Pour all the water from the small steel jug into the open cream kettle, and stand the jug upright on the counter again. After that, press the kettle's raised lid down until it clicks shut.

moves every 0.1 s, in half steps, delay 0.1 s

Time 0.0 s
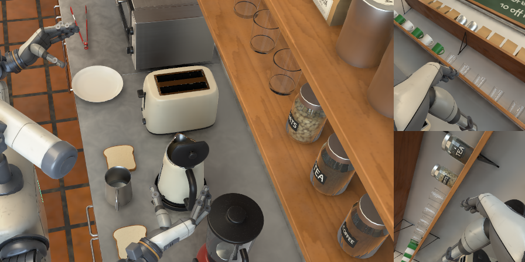C550 R514753418500483599600497499096t515488623i521606624m504606625r487607622l472604602e464817337 L436757535596488474482543412096t515512623i521394624m504394625r487393622l472396602e395823481

hold
L502506499500502503500
L505516497499506506500
L513540493498512511500
L521566492499518516500
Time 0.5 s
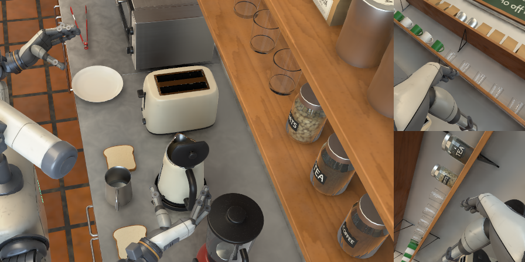C550 R514753418500483599600497499096t515488623i521606624m504606625r487607622l472604602e464817337 L437761535595492470476542412096t515512623i521394624m504394625r487393622l472396602e394823480

L526584491500520520500
L526596489498520521500
L525598490498518521500
L525602490498518518500
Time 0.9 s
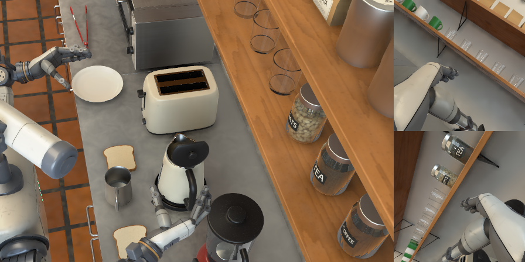C550 R514753418500483599600497499096t515488623i521606624m504606625r487607622l472604602e464817337 L442782532590505456457536417096t515512623i521394624m504394625r487393622l472396602e394824476

L523600491500518517500
L523602491498518518500
L523600491498516518500
L523600491500516517500
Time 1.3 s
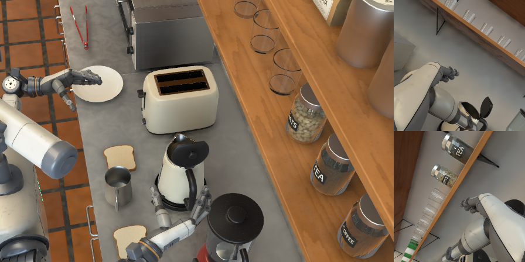C550 R514753418500483599600497499096t515488623i521606624m504606625r487607622l472604602e464817337 L447802530583514446444529422096t515512623i521394624m504394625r487393622l472396602e394825475

L523600491499516516500
L523600491499516516500
L523600491498516518500
L523600491498516518500
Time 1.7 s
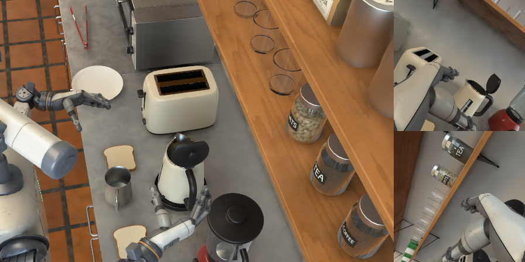C550 R514753418500483599600497499096t515488623i521606624m504606625r487607622l472604602e464817337 L451824527573523436432521430096t515512623i521394624m504394625r487393622l472396602e395825476

L523600488500518520500
L522600487500518520500
L522596487500520520500
L522590487499520523500
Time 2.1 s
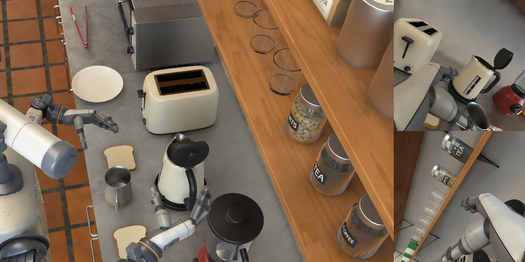C550 R514753418500483599600497499096t515488623i521606624m504606625r487607622l472604602e464817337 L456849524557533425419508442096t515512623i521394624m504394625r487393622l472396602e399823483

L518572487498516518500
L512546489500508510500
L505526494501504504500
hold
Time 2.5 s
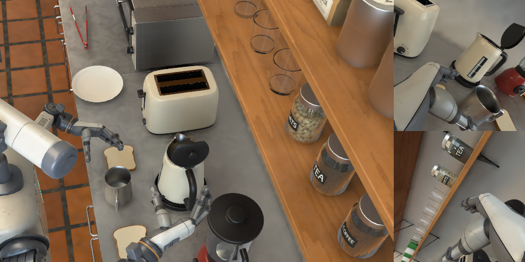C550 R514754418500483599600497499096t515488623i521606624m504606625r487607622l472604602e464817337 L459861521548537420414500449096t515512623i521394624m504394625r487393622l472396602e402822488

hold
L502500496
L510506483
L518514470
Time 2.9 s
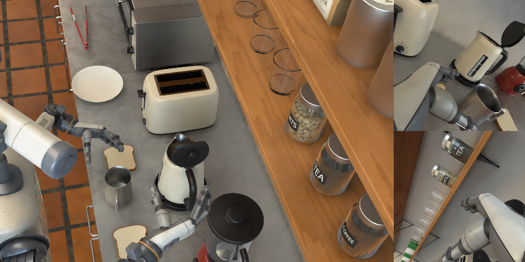C550 R514753418500483599600497499096t515488623i521606624m504606625r487607622l472604602e464817337 L460862520547537420414500449096t515512623i521394624m504394625r487393622l472396602e402823487

L527522456501500502500
L535528446
L535528443
L533524447
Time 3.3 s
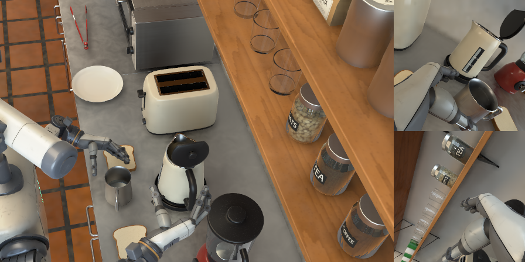C550 R514754418500483599600497499096t515488623i521606624m504606625r487607622l472604602e464817337 L466866510547538420414500449096t515512623i521394624m504394625r487393622l472396602e403826480

L526522454
L522518462t500495501i500505501m500506500r500506500l500504502
L516512474t500489501i500512501m500512500r500512500l500509505
L510508486t500488501i500514501m500512500r500512500
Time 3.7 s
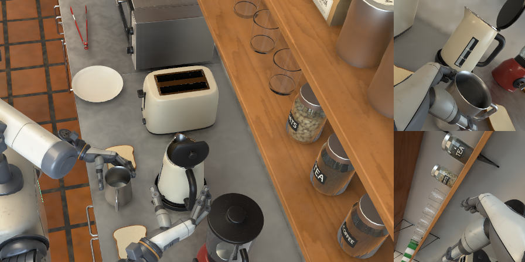C550 R514753418500483599600497499096t515488623i521606624m504606625r487607622l472604602e464817337 L472871500547538420414500449091t515506624i521401626m504400625r488400622l472400605e406828471

L504504495t500487500i500511500m500512500r500512500l501506503
Lt500495500i500511500m500512500r500512500l501509503
Lt500498500i500499500m500499500r500505500l500505502
Lt500483501i500505501m500501500r500501500l500503501
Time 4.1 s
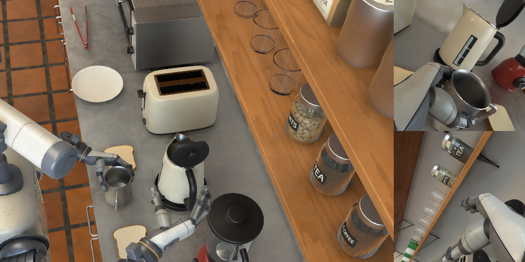C550 R514754418500483599600497499096t515488623i521606624m504606625r487607622l472604602e464817337 L472871500547538420414500449077t515503624i521410626m504410626r487411622l472410609e406829471

Lt501467499i500511500m500504499r500502500
L500500500t502458496i499519499m500510499r500504500
Lt502461496m500511499
Lt502462495i499521499m500512499l500501500
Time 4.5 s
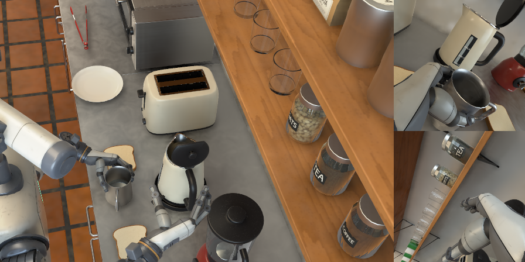C550 R514753418500483599600497499096t515488623i521606624m504606625r487607622l472604602e464817337 L472871500547538420414500449074t516498625i521409625m504408625r487408621l472410609e406829471

hold
Ll500501500
Lt501462495
L500498500
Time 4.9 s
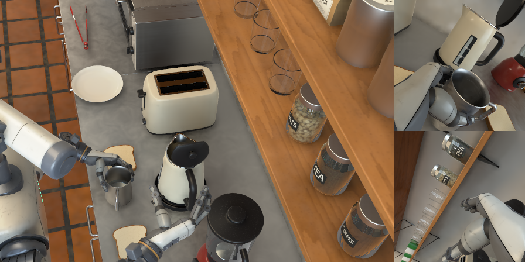C550 R514753418500483599600497499096t515488623i521606624m504606625r487607622l472604602e464817337 L472871500547538420414500449074t516497624i521409625m504408625r487408621l473412609e406829470

L503488500498498501500
L504474502
L506450505500496500500
L510428507500494500500
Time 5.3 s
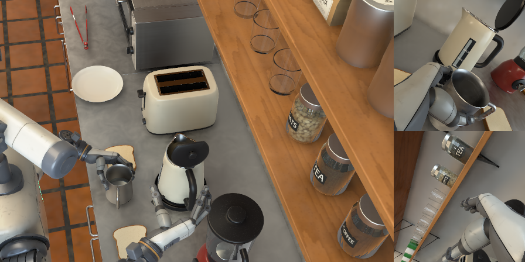C550 R514754418500483599600497499096t515488623i521606624m504606625r487607622l472604602e464817337 L473866500549538421415500447074t515497624i520409625m503408625r487408621l473412609e404829468

L517410513500494500500
L522400516500494500500
L526394519500492500500e472492520
L530394521500492500500e454482543
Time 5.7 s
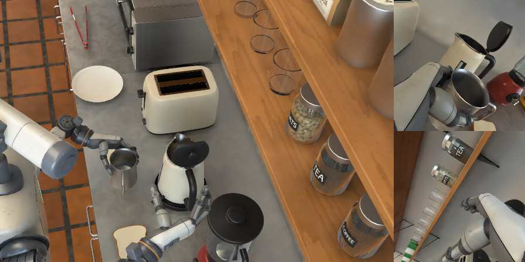C550 R514754418500483599600497499096t515488623i521606624m504606625r487607622l472604602e464817337 L477848503552538424417500444074t515497624i520409625m503408625r487408621l473412609e402829466

L532396521499494498500e467480553
L536400523497494500500e493486549
L543402526497492500500
L548404530499490498500
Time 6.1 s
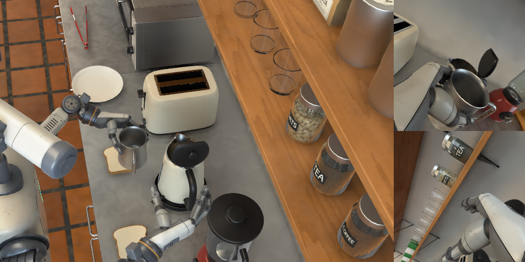C550 R514754418500483599600497499096t515488623i521606624m504606625r487607622l472604602e464817337 L484825507556538426420499440074t515497624i520409625m503408625r487408621l473412609e396825476

L553414533500490500500
L561418537500488500500
L568424540500488500500
L571430540502488499500
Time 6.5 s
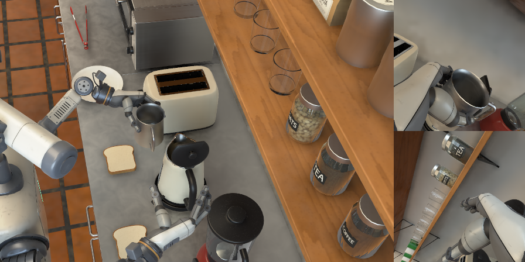C550 R514754418500483599600497499096t515488623i521606624m504606625r487607622l472604602e464817337 L499805516562538431426499433074t515497624i520409625m503408625r487408621l473412609e407820493

L576440544505486497500
L580454546510484493500
L580474543519482489500
L574492538527480486500
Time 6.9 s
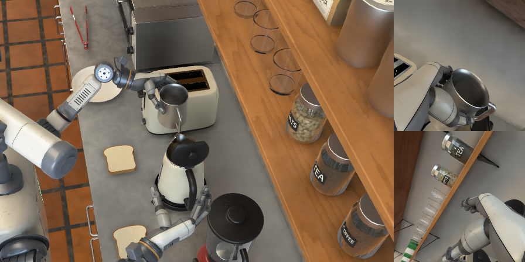C550 R514754418500483599600497499096t515488623i521606624m504606625r487607622l472604602e464817337 L514795525569539439432506427074t515497624i520409625m503408625r487408621l473412609e417816500

L560506526531482485500
L543514516532484487500
L530518508535484487500
L519518499533484488500
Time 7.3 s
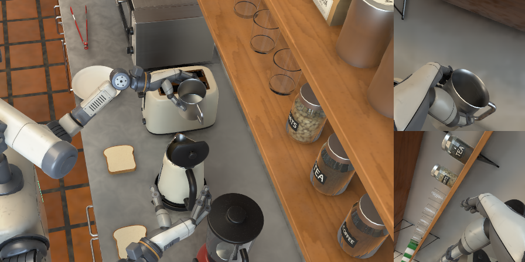C550 R514754418500483599600497499096t515488623i521606624m504606625r487607622l472604602e464817337 L527797531580544458443530423074t515497624i520409625m503408625r487408621l472412609e425816498

L513518491533490488500
L507520485536496489500
L501534484535500490500
L498546487529502492500
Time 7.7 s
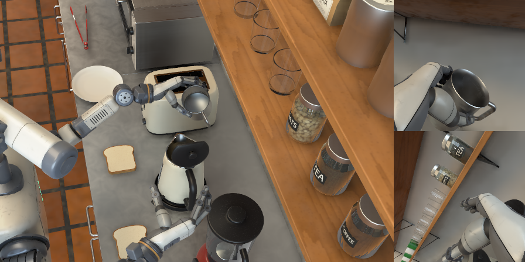C550 R514754418500483599600497499096t515488623i521606624m504606625r487607622l472604602e464817337 L529801529586545475452554431074t515497624i520409625m503408625r487408621l473412609e424820493

L497544492520500493500
L498532497511500495500e487504495
L499516498e495502496
hold
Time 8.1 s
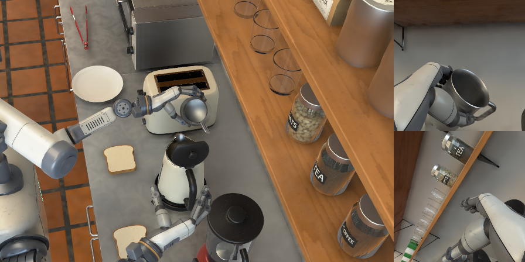C550 R514754418500483599600497499096t515488623i521606624m504606625r487607622l472604602e464817337 L529810528588544480454564439074t515497624i520409625m503408625r487408621l472412609e419821492

L498498501501500502500
hold
hold
L499498498
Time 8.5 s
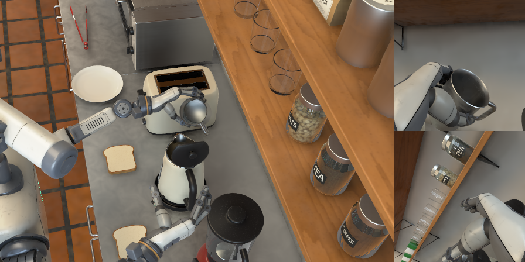C550 R514754418500483599600497499096t515488623i521606624m504606625r487607622l472604602e464817337 L529810528587545480454564439074t515497624i520409625m503408625r487408621l472412609e418821492

hold
L499504496503500498500
L498512494508500494500
L497526495514500495500
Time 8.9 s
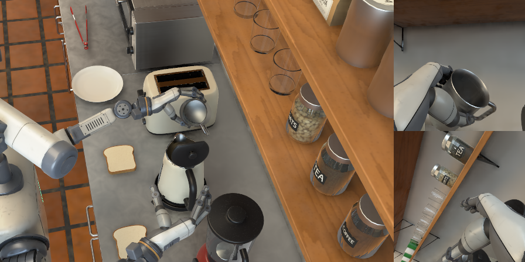C550 R514754418500483599600497499096t515488623i521606624m504606625r487607622l472604602e464817337 L529812527588544482455566440074t515497624i520409625m503408625r487408621l472412609e418821492

L497536500520500493500t500462495i501521499r501506500
L497536500521500492500
L499528496523500494500
L498518494523500494500
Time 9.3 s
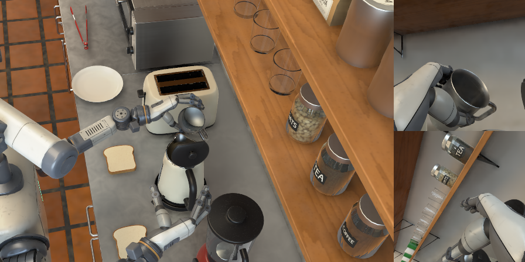C550 R514754418500483599600497499096t515488623i521606624m504606625r487607622l472604602e464817337 L529819527590542488458576451074t515498624i521409625m504408625r487408621l472412609e422825483

L498508494524500493500t502460494i499521499r500505500l500501500
L498500494523500494500
L498498494523500494500
L498498494523500494500
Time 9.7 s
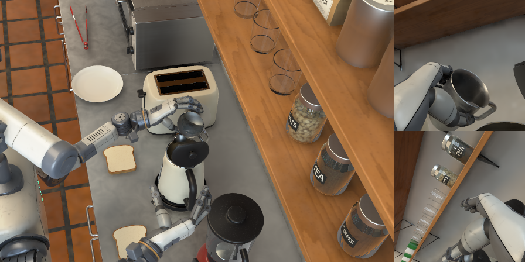C550 R514754418500483599600497499096t515488623i521606624m504606625r487607622l472604602e464817337 L529820527592539494462584462074t515497624i520409625m503408625r487408621l473413609e426826478

L498496497523500494500
L498496494521500492500
L498496494521500492500
L498496494521500495500
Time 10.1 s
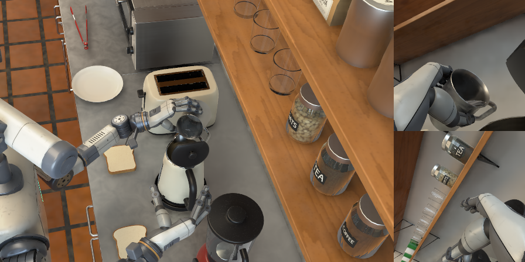C550 R514754418500483599600497499096t515488623i521606624m504606625r487607622l472604602e464817337 L528820526594534501467592479074t516497624i520409625m503408625r487408621l473413609e430826475

L497496492521502495500
L497498492523502494500
L497498492521500492500
L497498492521500492500
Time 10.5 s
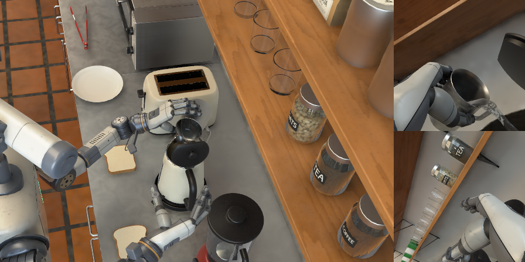C550 R514754418500483599600497499096t515488623i521606624m504606625r487607622l472604602e464817337 L528819525595530505471595492074t516497624i520409625m503408625r487408621l473413609e431826474

L497498492523500494500
L497498492523500494500
L497500490523500494500
L496500488526500491500
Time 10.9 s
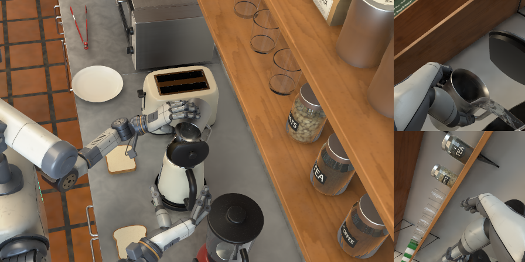C550 R514754418500483599600497499096t515488623i521606624m504606625r487607622l472604602e464817337 L527819523597523510476597510074t516497624i520409625m503408625r487408621l473413609e433826473

L495500486530500491500
L495500486532500490500
L495502486533500488500
L496502488530500491500
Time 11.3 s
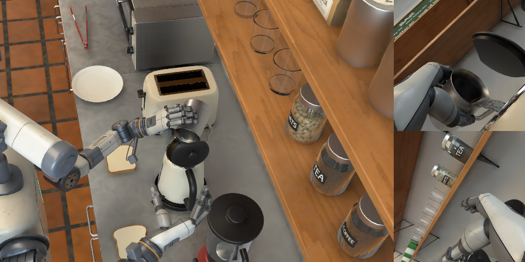C550 R514754418500483599600497499096t515488623i521606624m504606625r487607622l472604602e464817337 L527819520598514514483594530074t516497624i520409625m503408625r487408621l473413609e434825474

L499502491521500495500
L498500494510500497500
L499500498504500499500
hold
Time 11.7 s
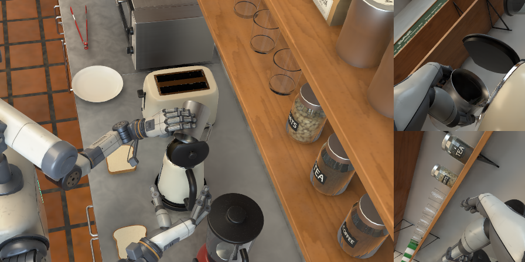C550 R514754418500483599600497499096t515488623i521606624m504606625r487607622l472604602e464817337 L526819519598508516486590542074t516497624i520409625m503408625r487408621l473413609e435825474

hold
hold
hold
hold
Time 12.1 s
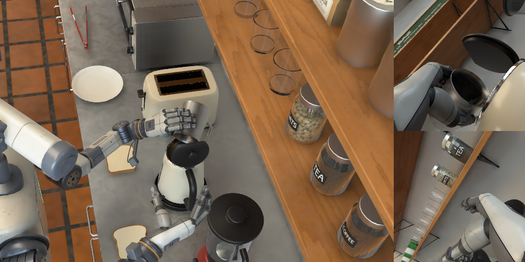C550 R514754418500483599600497499096t515488623i521606624m504606625r487607622l472604602e464817337 L526819519598508516486590542074t516497624i520409625m503408625r487408621l473413609e435825475

L501498502494502502500
L503496505488502504500
L504496509479500508500
L504496512470500509500
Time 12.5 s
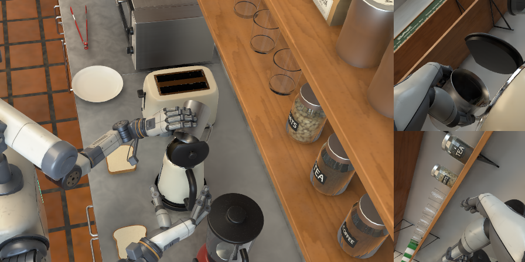C550 R514754418500483599600497499096t515488623i521606624m504606625r487607622l472604602e464817337 L527819520598511514484592536074t516497624i520409625m503408625r487408621l472413609e435825475

L503498515465500510500
L503498515464500511500e486504500
L503498515464500511500
L503492515464500511500
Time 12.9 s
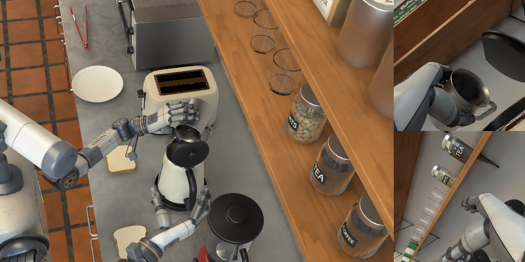C550 R514754418500483599600497499096t515488623i521606624m504606625r487607622l472604602e464817337 L528819523597523510476597511074t516497624i520409625m503408625r487408621l472413609e433826474

L503472515467500512500
L504456517467500512500e473500524
L505458521464500511500e470496537
L503472522464500511500e473492541
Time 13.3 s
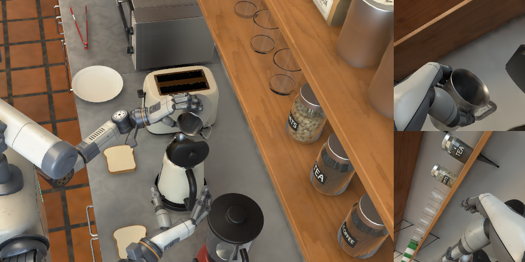C550 R514754418500483599600497499096t515488623i521606624m504606625r487607622l472604602e464817337 L528813526594533502468594486074t516497624i520409625m503408625r487408621l472413609e429826477

L502480523463500510500e471488543
L498484521463500510500
L492486516465502510500
L485486513467502512500
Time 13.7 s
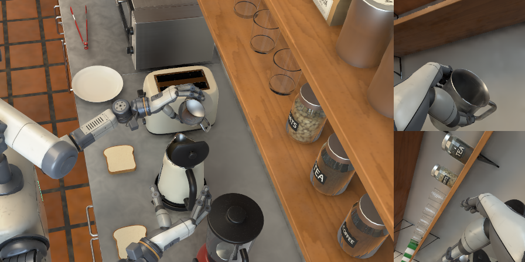C550 R514753418500483599600497499096t515488623i521606624m504606625r487607622l472604602e464817337 L528809530591540492460583461074t516497624i520409625m503408625r487408621l472413609e423823487

L480488510465504513500
L472488503464504511500
L464490494464504511500e427436567
L454492484465506513500e426436555
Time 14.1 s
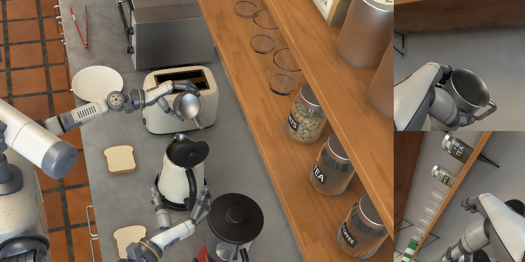C550 R514754418500483599600497499096t515488623i521606624m504606625r487607622l472604602e464817337 L523808531587544478452566443074t516497624i520409625m503408625r487408621l472413609e411815500

L445496475463506514500e435464519
L438502468463504514500e440490489
L428512461464504516500e433496474
L419522455466506514500e425494467
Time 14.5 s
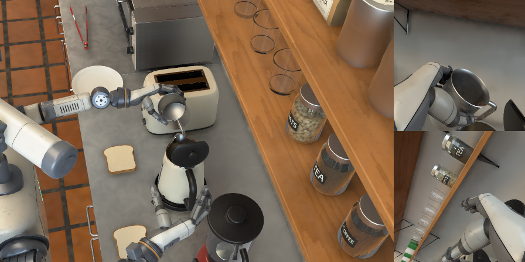C550 R514753418500483599600497499096t515488623i521606624m504606625r487607622l472604602e464817337 L510808524581546463443544430074t516497624i520409625m503408625r487408621l472413609e396807506

L419534452468506513500
L421546451470504514500
L426560452474504511500
L433572457478506511500
